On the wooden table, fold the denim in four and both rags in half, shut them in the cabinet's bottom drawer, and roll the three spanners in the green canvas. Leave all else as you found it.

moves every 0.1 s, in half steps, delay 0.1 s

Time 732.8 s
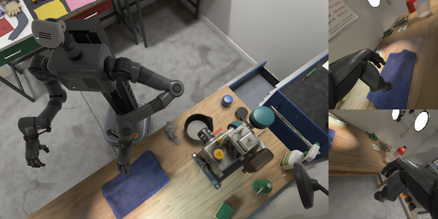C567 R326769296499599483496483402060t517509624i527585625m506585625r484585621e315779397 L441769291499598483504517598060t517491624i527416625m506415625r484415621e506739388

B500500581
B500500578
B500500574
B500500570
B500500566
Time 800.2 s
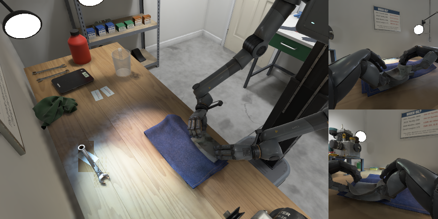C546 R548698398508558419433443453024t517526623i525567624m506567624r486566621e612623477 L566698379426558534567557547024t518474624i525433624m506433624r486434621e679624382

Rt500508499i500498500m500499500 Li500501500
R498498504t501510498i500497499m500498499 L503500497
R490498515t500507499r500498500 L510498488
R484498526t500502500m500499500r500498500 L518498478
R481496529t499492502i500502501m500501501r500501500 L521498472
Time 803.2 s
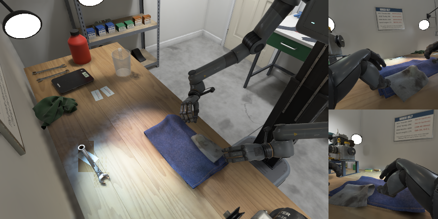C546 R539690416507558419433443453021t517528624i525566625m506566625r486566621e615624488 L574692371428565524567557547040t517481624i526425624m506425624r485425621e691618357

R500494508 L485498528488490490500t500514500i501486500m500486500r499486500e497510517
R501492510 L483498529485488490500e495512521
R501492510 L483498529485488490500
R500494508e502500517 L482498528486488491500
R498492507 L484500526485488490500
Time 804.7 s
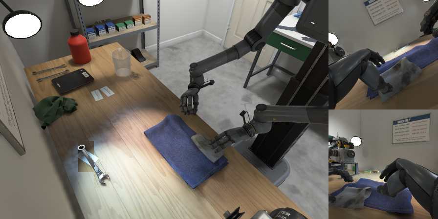C546 R538684423507558419433443453021t517528624i525566625m506566625r486566621e620625496 L565696384440579490567557547070t516496624i528410624m506410624r484410621e680622372

hold
L500500500
hold
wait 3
L499506499
L497512497
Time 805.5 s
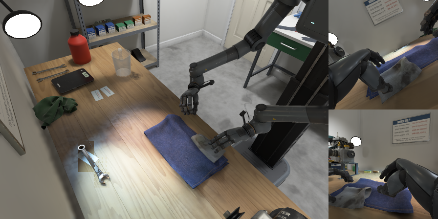C546 R538684423507558419433443453021t517528624i525566625m506566625r486566621e619625496 L565697384440579490567557547070t516496624i528410624m506410624r484410621e679622372

L497512497
L499508499
hold
hold
L500500500
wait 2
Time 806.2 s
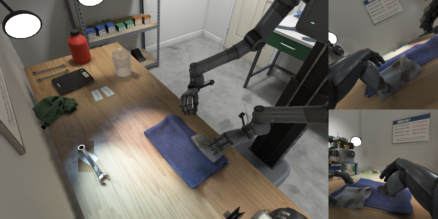C546 R538684423507558419433443453021t517528624i525566625m506566625r486566621e619625496 L565699384440579490567557547070t516496624i528410624m506410624r484410621e678622373

L500502500
hold
L500502500
L501504499
hold
L500504500t500502499
R500500500
hold
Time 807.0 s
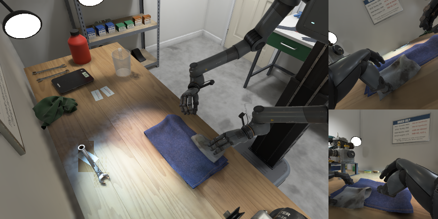C546 R538684423507558419433443453021t517528624i525566625m506566625r486566621e619625496 L565700384440579490567557547068t517495623i528410624m506410624r484410621e677622374

L497502497t500503500
L495502494
L492502494
L492502494t500503500
L492504494
L493504493
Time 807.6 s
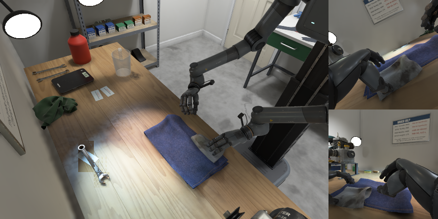C546 R538684423507558419433443453021t517528624i525566625m506566625r486566621e620625496 L563699383440579490567557547070t517497623i528410624m506410624r484410621e676621374

L493502493
L492502494
Lt498502500
hold
hold
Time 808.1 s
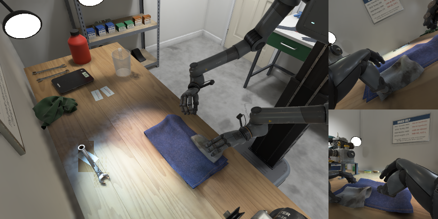C546 R538684423507558419433443453021t517528624i525566625m506566625r486566621e620625496 L561699382440579490567557547071t517497623i528410624m506410624r484410621e675621374

hold
L500492497t498501500
L500484497497498500500
L499478499497498503500t500499500
L503476500499498501500t501497500i500504500m500503500r500503500
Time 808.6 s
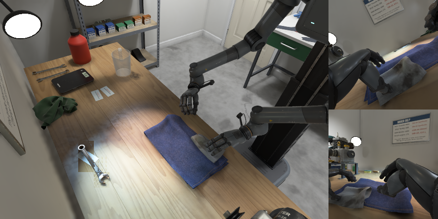C546 R538684423507558419433443453021t517528624i525566625m506566625r486566621e620625496 L561696382440579489567558547071t516498623i528410624m506410624r484410621e676621373

L508476503502498490500t501491500i499509500m500508500r501509500
L513476505505496482500t501488500i499513500m500512500r501512500
L514474506508496479500t500488500i499511500m500512500r501512500
L514474506509498478500t500491500i500505500m500505500r500505500
L514474506509498478500t500497500i500503500m500504500r500504500
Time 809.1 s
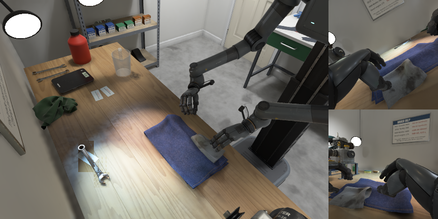C546 R538684423507558419433443453021t517528624i525566625m506566625r486566621e620625496 L565691383451587490572547551046t517486624i526423624m506423625r485423621e680621368

L514476506508498479500t500498500
L508486506503498486500i500502500
Lt501491499i500506500m500503500
L500498500t500498500i500501500m500501500
Li500499500m500499500
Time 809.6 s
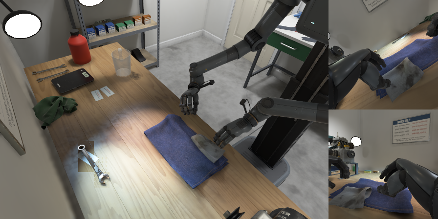C546 R538684423507558419433443453021t517528624i525566625m506566625r486566621e620625496 L567687384462592493576535554036t517480623i526427624m506426625r485425621e681619363

L499502499501500499500i500498500m500499500r500501500
L494508497506500492500t500501500
L490514495510500485500m500501500
L487514495513500482500e496512528
L486512500513502482500e524542593
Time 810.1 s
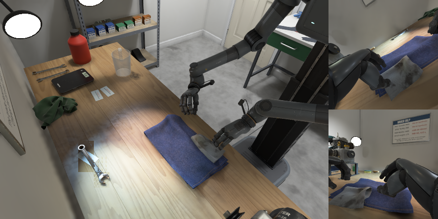C546 R538684423507558419433443453021t517528624i525566625m506566625r486566621e620625497 L565689384471596499579524556038t517480623i526426624m506426625r485426621e678619365

L492514497512500483500e528550650
L496518490511498482500e504530663
L503522492508500485500e488508618
Le493500554
L500504497
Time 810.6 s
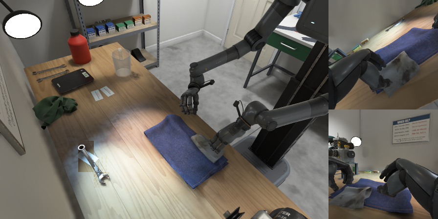C546 R538684424507557418433442453021t517528624i525566625m506566625r486566621e620625496 L564693383484598508582509557038t517480623i526426624m506426625r485426621e680625394

L500502497500498500500
hold
hold
hold
hold
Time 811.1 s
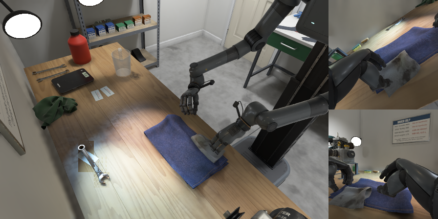C546 R538684423507558419433443453021t517528624i525566625m506566625r486566621e620625497 L564693383484598508581509558038t517480623i526426624m506426625r485426621e680625395

L501506501499500501500t500504500i500496500m500496500r500496500
R501500499 L506514503497500506500t500509500i501492500m500491500r499492500e507502493
L507518504497500506500t500508500m500492500e507502488
L506516503496502504500e505502490
L500514503r500498500e499500490
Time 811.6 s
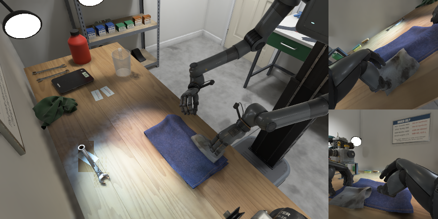C546 R539684423507558419433443453021t517528624i525566625m506566625r486566621e620625496 L565696383481598506581513557054t517488623i527418624m506418625r484418621e681626394

L501518501e496498487
L500516500e493498484
L499516499e492498486
L500516500e492498488
L501514499e493496487
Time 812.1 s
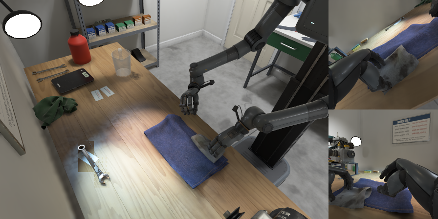C546 R538684423507558419433443453021t517528624i525566625m506566625r486566621e620625497 L565701383480598505581513557055t517489623i527418624m506418625r484418621e680625391

L500508500e495498491
hold
hold
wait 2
L500504500
L500506500e496498490
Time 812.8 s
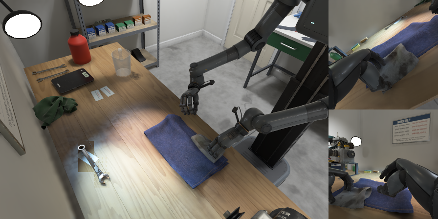C546 R538684423507558419433443453021t517528624i525566625m506566625r486566621e620625497 L565702384480598505581513557055t517489623i527418624m506418625r484418621e679625389

L497504497e493496484
L495502494e491496484
L493500493e489494483
L492500494e489494483
L492498497e489494485
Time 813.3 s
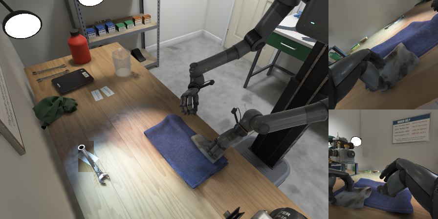C546 R538684423507558419433443453021t517528624i525566625m506566625r486566621e620625496 L564703383481598505581513557055t517489623i527418624m506418625r484418621e677624386

L495500494e491496487
Le495496491
L499500499
hold
hold
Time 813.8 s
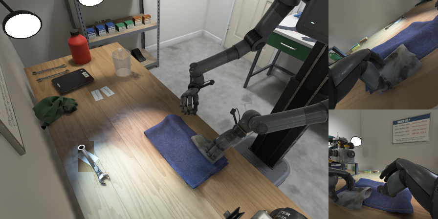C546 R538684423507558419433443453021t517528624i525566625m506566625r486566621e620625496 L563703382481598505581513557055t517489623i527418624m506418625r484418621e675623383

L497500500
L493498498
L492498497
L492498497
L493500498
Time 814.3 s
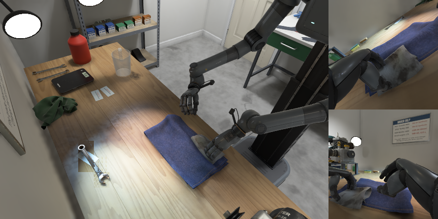C546 R538684423507558419433443453021t517528624i525566625m506566625r486566621e620625496 L561703381481598505581513557055t517489623i527418624m506418625r484418621e673622383

L492498500
L490498498
L492498497
L496500498
hold
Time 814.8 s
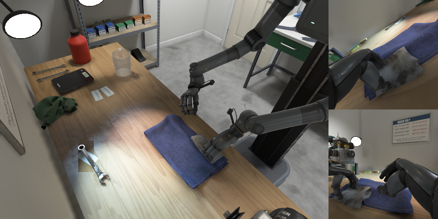C546 R538684423507558419433443453021t517528624i525566625m506566625r486566621e620625496 L559702381481598505581513557055t517489623i527418624m506418625r484418621e670621383

hold
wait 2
R511502482504500496500
R522504465507500493500
R527502458510500493500
R526502457510500493500
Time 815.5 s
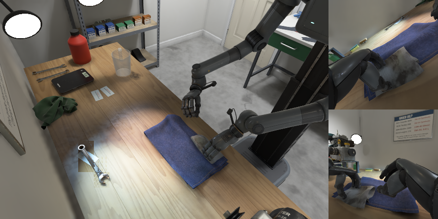C546 R541685419509560421431447451021t517528624i525566625m506566625r486566621e622626496 L559703381481598505581513557055t517489623i527418624m506418625r484418621e670621383

R527504458509502492500
R525504460510502490500
R525504460510500490500
R524506461509500492500
R525506460509502492500
